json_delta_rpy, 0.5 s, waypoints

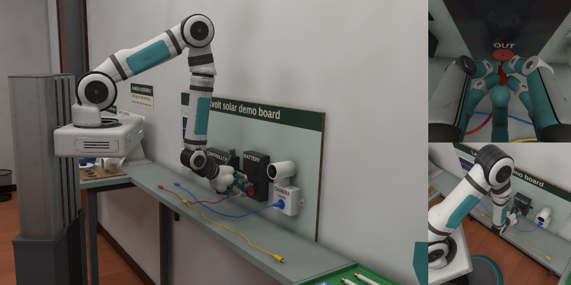R 517 195 105, 67 46 -59, -4 -76 -65, 23, tips 0 -20 147, 19 -7 146, 8 15 148, 13 -17 93, -5 -5 143. Base. Camera 415 -1256 567, 0 98 -19, 100 0 1

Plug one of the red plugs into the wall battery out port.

{"arm": {"position": {"x": 5.1, "y": 3.4, "z": 0.3}, "rotation": {"roll": 0.0, "pitch": 0.1, "yaw": 0.1}, "grip": 0.05, "thumb": {"thumb_x": 0.0, "thumb_y": -0.1, "thumb_z": 0.0}, "index": {"index_x": 0.5, "index_y": -0.3, "index_z": 0.5}, "middle": {"middle_x": -7.2, "middle_y": -11.2, "middle_z": -6.2}, "ring": {"ring_x": 0.0, "ring_y": 0.1, "ring_z": -0.1}, "little": {"little_x": 9.4, "little_y": 8.9, "little_z": -7.8}}, "base": {"forward": -0.1, "left": -0.1, "turn_left": 0.0}}
